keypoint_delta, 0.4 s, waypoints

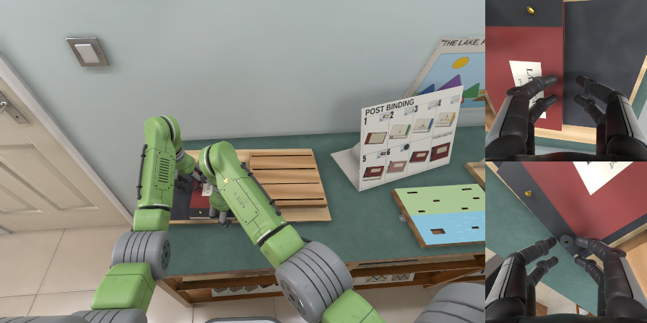R -42 672 336, 5 100 -4, 59 0 80, 29, tips 18 -22 147, 18 23 147, -18 22 147, -18 -22 146. L -182 678 453, 13 99 0, -99 13 1, 27, tips 18 22 146, 18 -22 146, -18 -22 146, -18 21 147. Base. Camera 727, 0 78 63, 100 0 0

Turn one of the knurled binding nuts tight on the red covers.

R500501500504500506496500496t500504500i500495500m500496500r500503500 L500502499495500501504499501i500497501m500500500r500500500 B500500500
